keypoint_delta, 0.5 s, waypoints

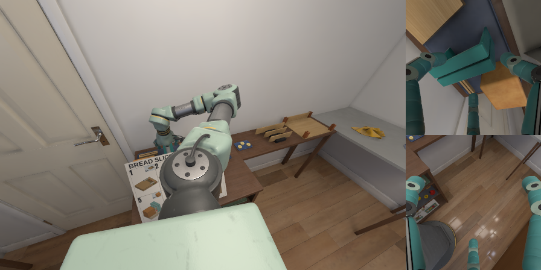R 415 299 -75, 38 67 64, 67 28 -69, 142, tips 0 -82 147, 71 41 147, -71 41 147. L -190 539 516, -6 98 18, 32 19 -93, 87, tips 0 52 147, 45 -26 147, -45 -26 147. Base. Head 80 40. Camera 709, 0 65 76, 100 0 0

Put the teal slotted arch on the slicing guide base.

R501501500500499500500499500 L497542509502501494497501502t500500500i500500500m500500500
